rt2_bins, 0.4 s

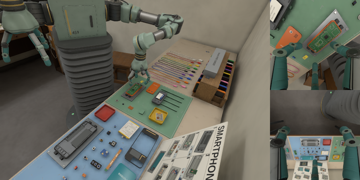R 390 -229 314, 0 0 -100, 0 100 0, 142, tips 0 -82 147, 71 41 147, -71 41 147. L 376 229 60, 0 0 -100, 25 -97 0, 82, tips 0 55 147, 41 -24 147, -39 -23 146. Base. Camera 981 -130 584, -66 38 -65, 45 89 6

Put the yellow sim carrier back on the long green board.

0 128 128 128 128 128 128 0 128 128 128 128 128 128 128 128 128 122 136 128 128 128 103 171 128 117 123 118 134 118 139 134 120 128 128 128
